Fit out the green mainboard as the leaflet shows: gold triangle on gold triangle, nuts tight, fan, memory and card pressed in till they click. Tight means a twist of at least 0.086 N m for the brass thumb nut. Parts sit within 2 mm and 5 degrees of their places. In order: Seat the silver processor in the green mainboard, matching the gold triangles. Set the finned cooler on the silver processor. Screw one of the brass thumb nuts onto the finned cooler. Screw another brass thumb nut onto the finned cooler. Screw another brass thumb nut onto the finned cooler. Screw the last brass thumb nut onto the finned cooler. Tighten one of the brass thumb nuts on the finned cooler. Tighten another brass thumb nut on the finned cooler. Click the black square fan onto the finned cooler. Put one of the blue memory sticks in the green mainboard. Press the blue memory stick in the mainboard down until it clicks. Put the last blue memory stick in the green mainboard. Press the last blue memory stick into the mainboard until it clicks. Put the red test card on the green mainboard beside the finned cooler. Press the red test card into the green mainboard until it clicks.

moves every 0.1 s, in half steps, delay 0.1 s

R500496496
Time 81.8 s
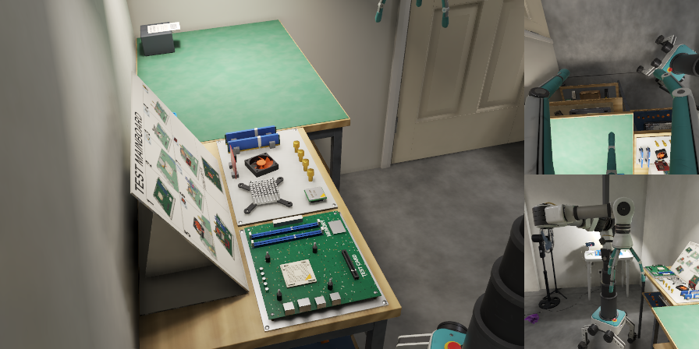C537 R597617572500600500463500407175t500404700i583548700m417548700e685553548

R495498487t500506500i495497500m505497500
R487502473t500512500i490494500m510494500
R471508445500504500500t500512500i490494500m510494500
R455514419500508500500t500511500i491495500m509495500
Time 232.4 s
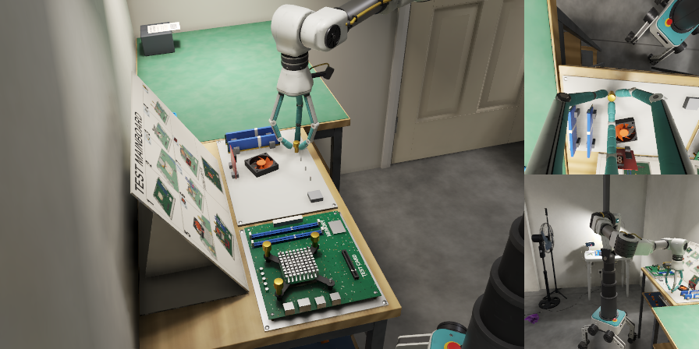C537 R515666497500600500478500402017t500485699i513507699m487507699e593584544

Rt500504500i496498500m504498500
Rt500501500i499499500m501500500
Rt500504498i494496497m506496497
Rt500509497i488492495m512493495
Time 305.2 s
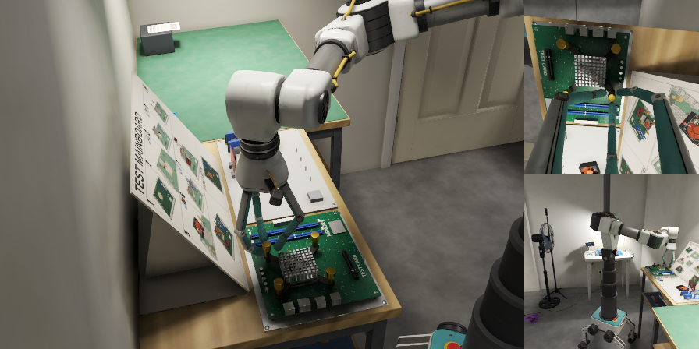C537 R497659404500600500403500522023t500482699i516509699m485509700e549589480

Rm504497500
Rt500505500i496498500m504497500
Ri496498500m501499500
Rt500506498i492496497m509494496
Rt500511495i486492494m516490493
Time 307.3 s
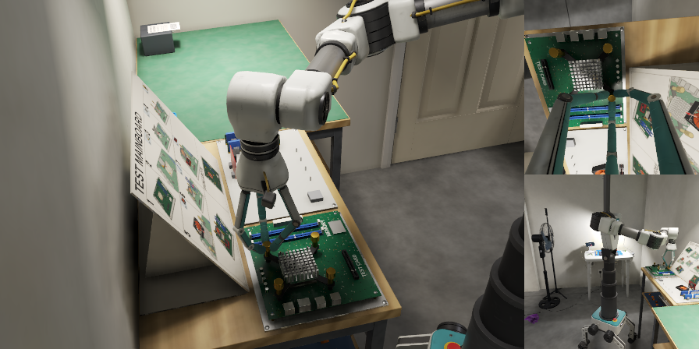C537 R497659404500600500409500541010t500489698i511504699m490507699e550589480

R502496498500528500500
R502496498500526500500m518484491
R502496498500526500500t500516494i476493490m519483490
R502496498500526500500t500518493i473491488m522481488
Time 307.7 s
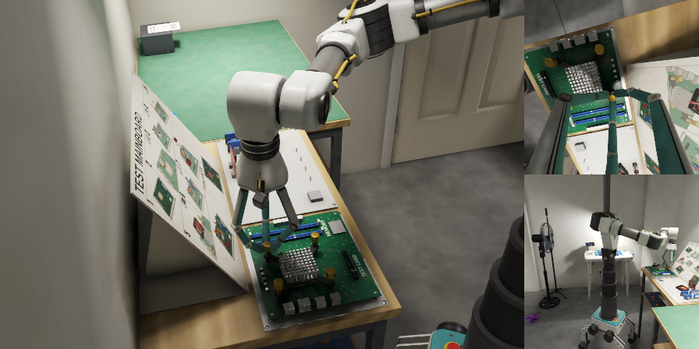C537 R497659404500600499415500553010t500489698i511504699m491508699e550590480

R502496498502528500500t500520492i470490486m524479486
R502496498502528500500t500521491i468490485m524477485
R500496498500528500500i467491485
R500496498500528500500i467492485m522476485
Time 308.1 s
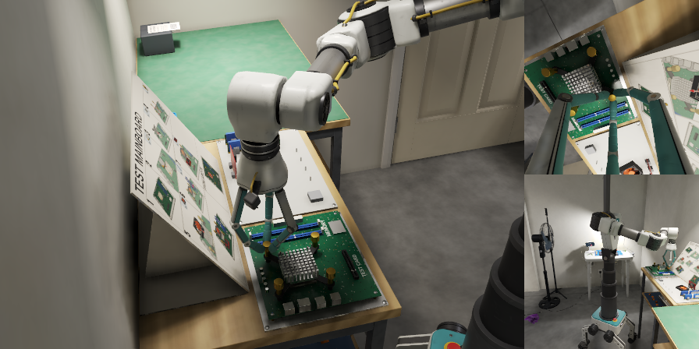C537 R498659404500600500426500567009t500490698i512503698m493508698e550592480

R500496498500526500500
R500496498500518500500i466494485m521474486
hold
Ri465496485m519472486
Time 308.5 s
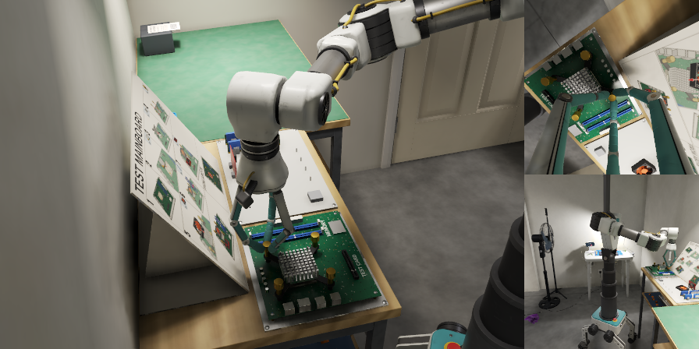C537 R498659404500600499434501575009t500489698i512502698m494509698e550593480

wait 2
Ri465498485m520470485
R502496498502504500500
R502496498502510500500i466499486m520469485
R504496500500516500500
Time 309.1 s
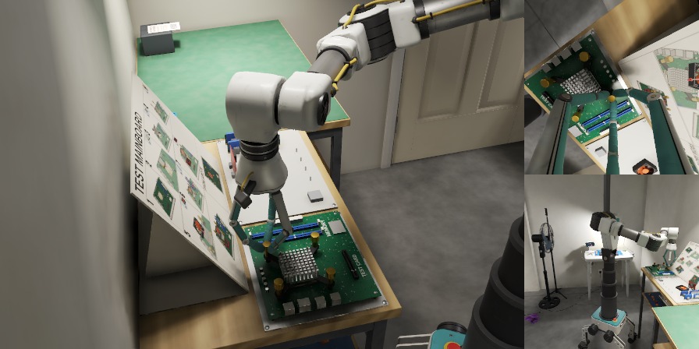C537 R497659404500600500435500576009t500489698i510502698m492509699e550593479

R504496500500518500500i466500486m519467484e500498504
R504496500500518500500
R504496500500518500500
R504496500500516500500t501521491i465502486m518465484
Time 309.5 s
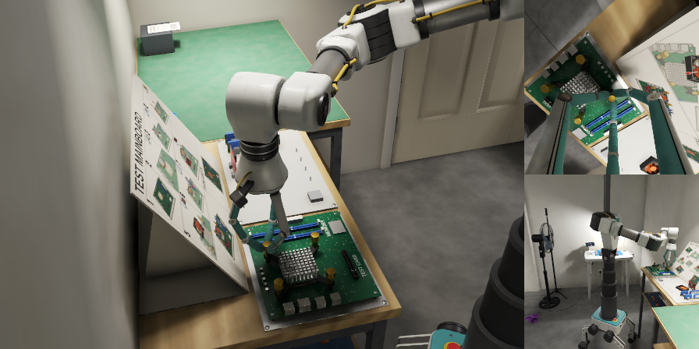C537 R497659404500600500442500581009t500490698i510502698m493509699e550593479

hold
hold
Rt501521492i465504487
hold
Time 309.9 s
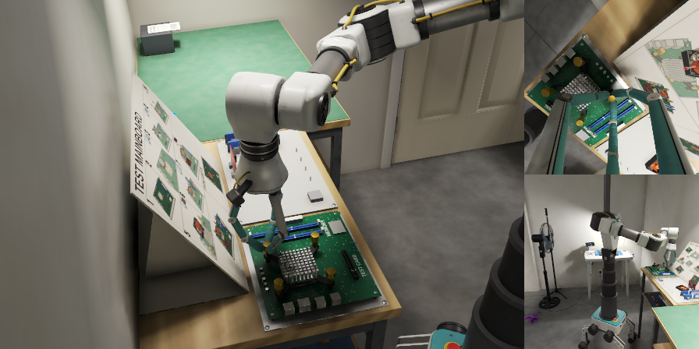C537 R497659404500600500446500584009t500490698i510502698m492509699e550593479

hold
Rt501511496i484497494m512485493
Rt500499500i500499500m501500500
Ri501501500m499500500
Rt500499500i500502500m498500500
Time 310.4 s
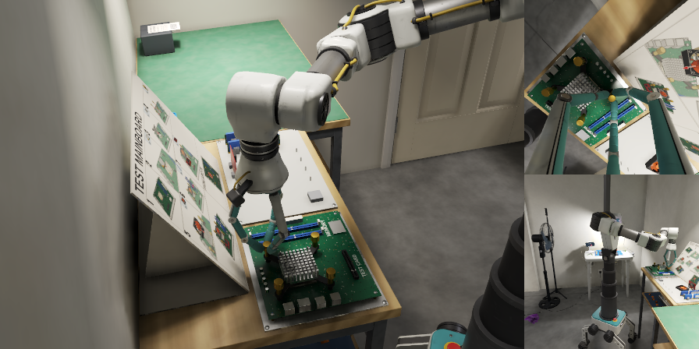C537 R497659404500600500446500584012t500488698i513501698m493511699e550593479

Rt500499500i500502500m497500500
Rt500498500i500502500m497500500
Ri500502499
Ri500502499
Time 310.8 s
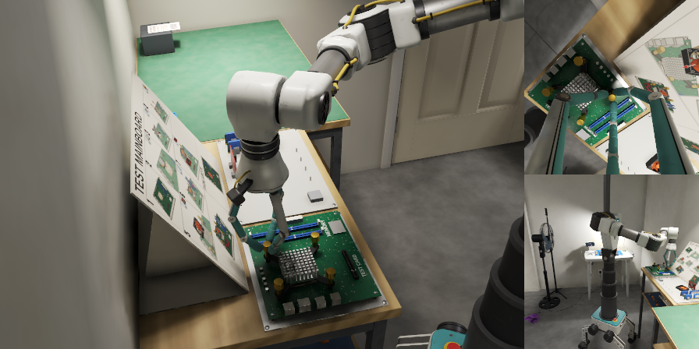C537 R498659404500600500447500585017t500486698i514503698m489511699e550593480

hold
Rt500501500
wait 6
R502482498
R502466502t500498500i501501500m498501500
R500456522t500490501i507506501m491503500
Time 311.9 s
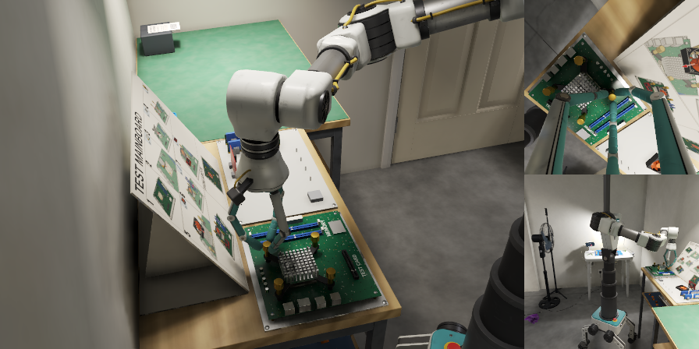C537 R498657405500600500447500585017t500486698i515505698m489511699e550593480

R499462550500498500500t500484501i512509501m486505500
R496474586500482500500t500482501i515511501m483507500
R495486612500460500500t500482501i515511501m483508501
R494494626500432500500t500485500i513509500m486507500e529482601
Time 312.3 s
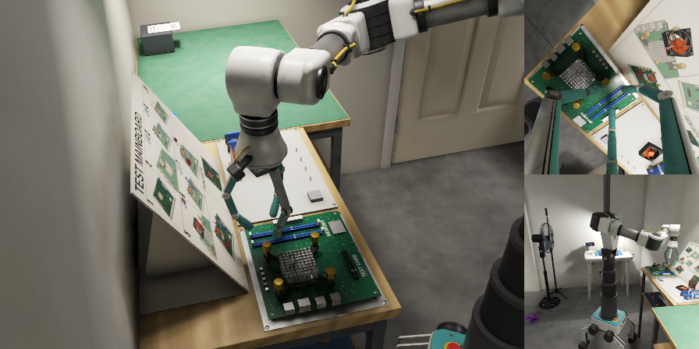C537 R497652416500600500439500580059t500464700i531517699m469519699e552590490

R495498632500412500500i508505500e532474604
R495498634500400500500
R495496634500394500500
R495498634502392500500
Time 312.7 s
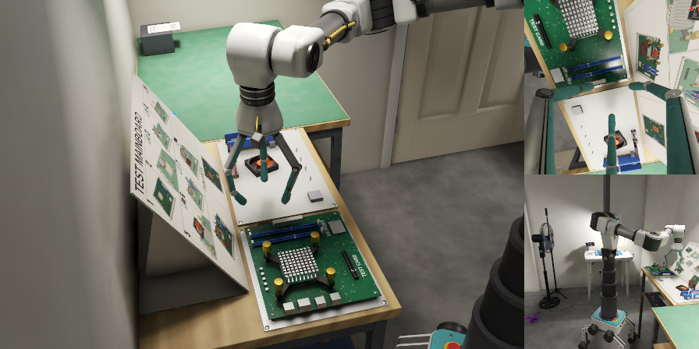C537 R496652439500600499407500537078t500455699i539522699m461523699e558586507

R493498632502390500500
R493498632502392500500
R495500632502398498500
R496504630500416498500e546480565
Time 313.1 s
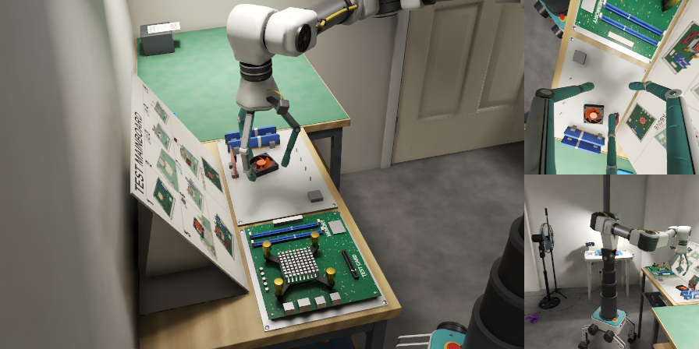C537 R495652462500600500403500477078t500455699i539522699m461523699e566583521

R494510624500440500500e543486556
R494516602500466500500
R497524574
R500526540
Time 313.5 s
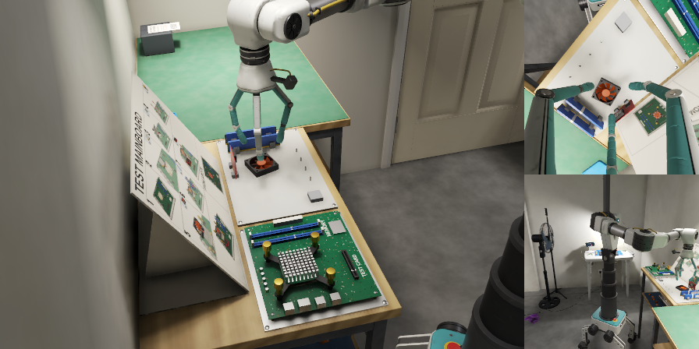C537 R494654479500600499412500452078t500455699i539522699m461523699e572581528

R500524518
R502518502
R500512498
hold
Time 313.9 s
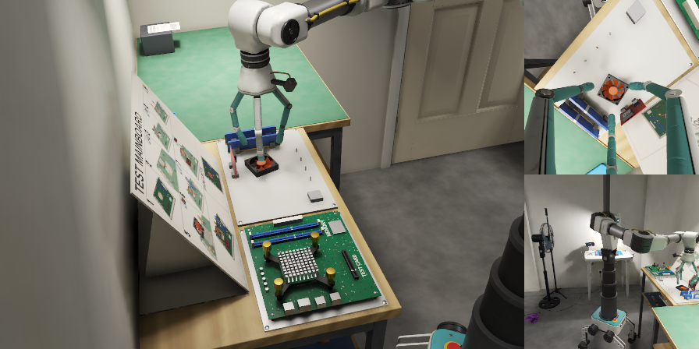C537 R494658483500600499413500451078t500455699i539522699m461523699e574583529

R500504498
hold
hold
hold
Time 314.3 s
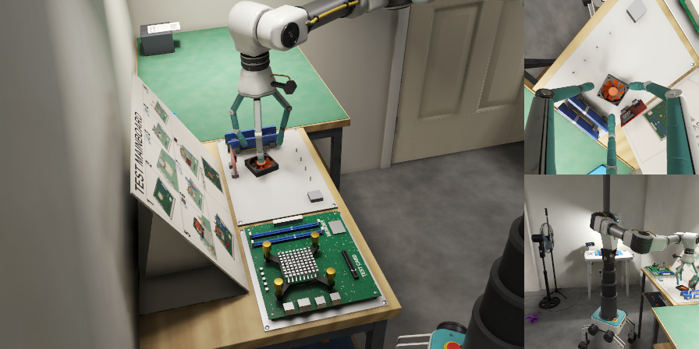C537 R494659483500600500413500451078t500455699i539522699m461523699e574583529

hold
R502512496500498500500
R502526496
R502540496
R502544498
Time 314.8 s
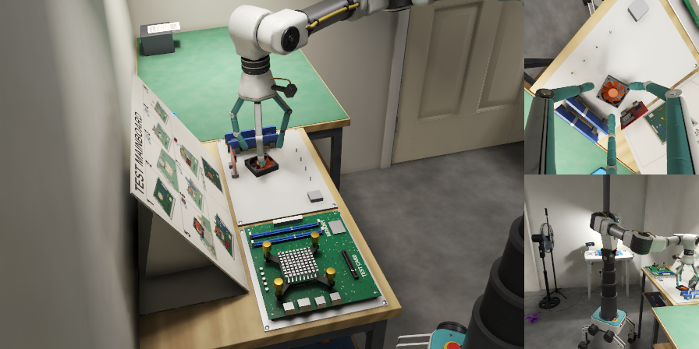C537 R494662483500600500413500450078t500455699i539522699m461523699e574584529

R502538496
R502528496
R500516496
hold
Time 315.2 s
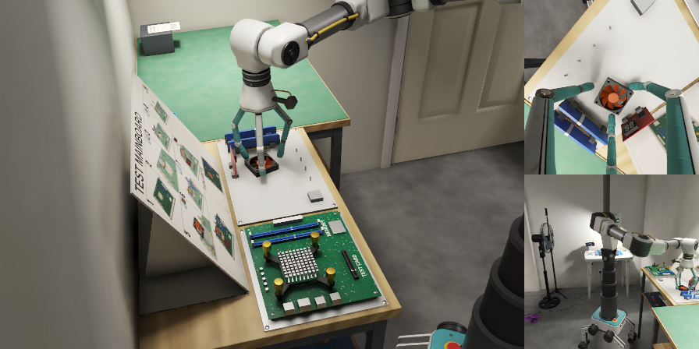C537 R494668483500600499413500450078t500455699i539522699m461523699e574588528

hold
R502500498
hold
R502498498
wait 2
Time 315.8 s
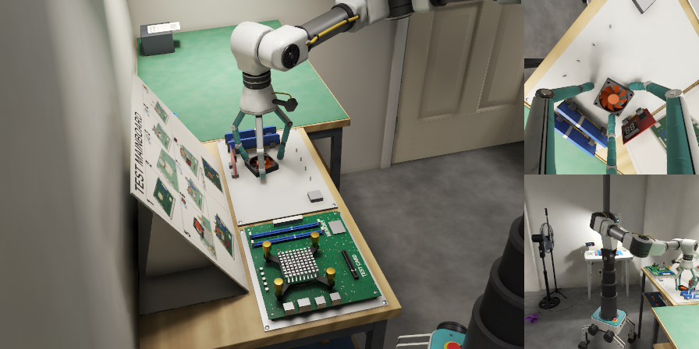C537 R494669483500600499413500450078t500455699i539522699m461523699e574589528

Rt500506500i495497500m505497500
Rt500511500i490495500m509494500
Rt500512500i490494500m510494500
Rt500512500i500501500m500501500
Rt500512500i501502500m499502500
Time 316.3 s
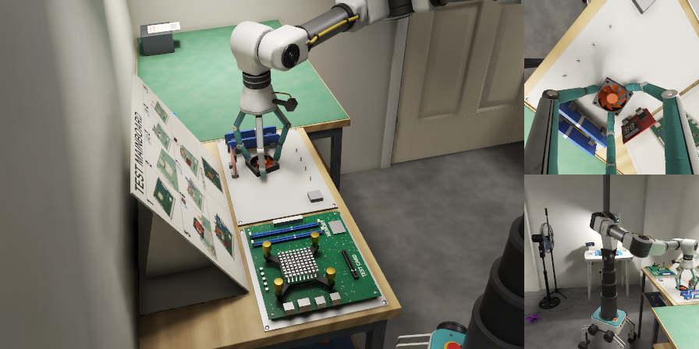C537 R494669483500600499413500450062t500466699i534518700m465519700e574589528

Rt500502499i493497499m507497499
Rt500503498i482489496m518489496
Rt500510496i477487495m523487495
R502488498t500513496i477490494m523490494
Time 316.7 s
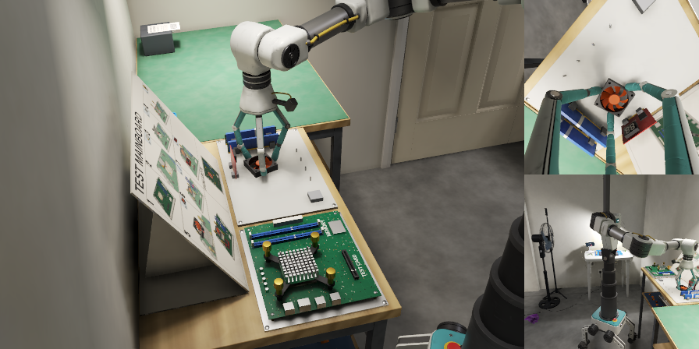C537 R494669483500600499413500450056t500471699i534516699m466516699e574589528

R500472498i477491495m523491495
R501450494
R503432488e495462508
R506422476t500510498i476490495m523490495e490460503
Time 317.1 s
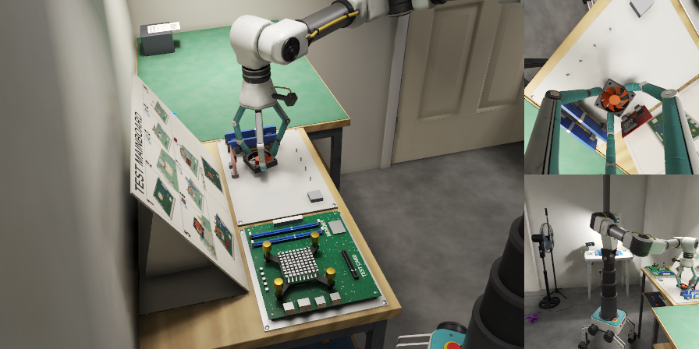C537 R494664483500600499413500450055t500473698i533517699m466517699e574587528

R510422463
R514434437
R518448411502504500500
R525464388502508500500
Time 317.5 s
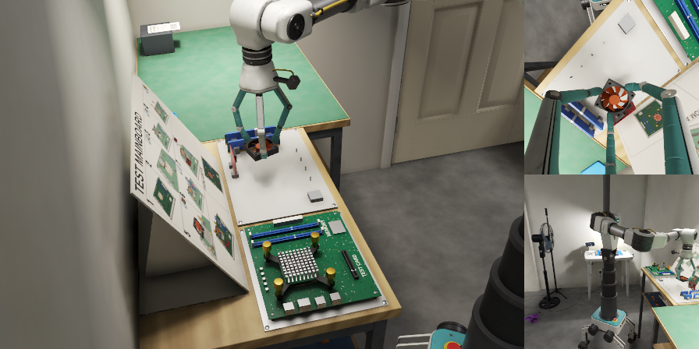C537 R496653476500600500413500451055t500473698i533516699m466517699e572581528

R528480374500512500500
R531490368500516500500
R529496366498518500500e457506442
R529498364500518500500i476491494m524491495e458510436
